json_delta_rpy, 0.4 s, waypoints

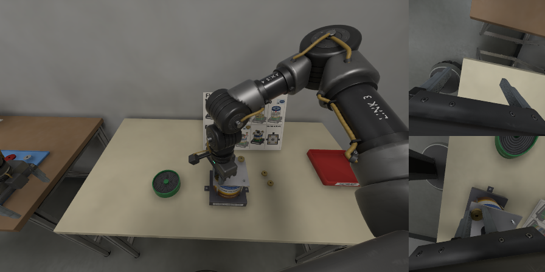R 418 -142 1017, 0 0 -100, 97 25 0, 25. L 500 470 1012, 0 0 -100, 96 -28 0, 110. Base. Camera 129 -19 1519, 70 -17 -69, -24 -97 0

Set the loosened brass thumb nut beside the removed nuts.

{"right": {"position": {"x": 0.8, "y": -0.2, "z": 0.1}, "rotation": {"roll": 0.0, "pitch": 0.0, "yaw": 59.0}, "grip": 0.11}, "left": {"position": {"x": 1.1, "y": 0.0, "z": 0.3}}, "base": {"forward": 0.0, "left": 0.0, "turn_left": 0.1}}
